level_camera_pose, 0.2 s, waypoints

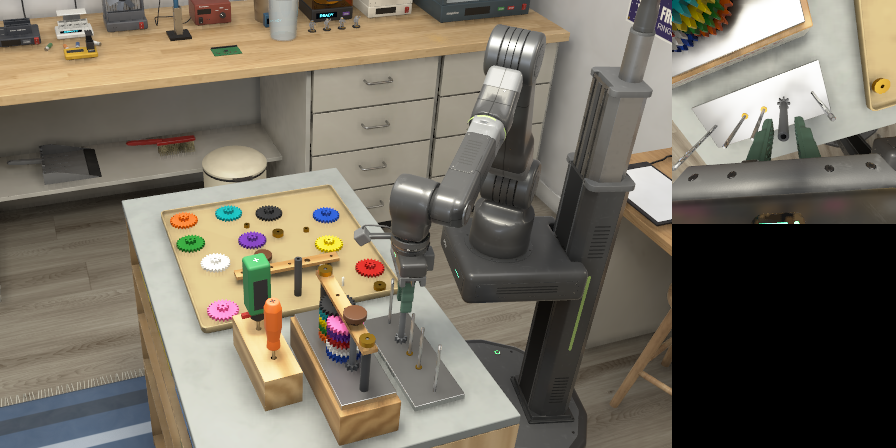R 159 972 1238, 0 100 0, -10 0 100, 25. Base. Camera 1084, 2 55 84, 100 -3 0
R540743560500600500490500600025 B500500500

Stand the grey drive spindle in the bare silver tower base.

R540743560500600500490500600035
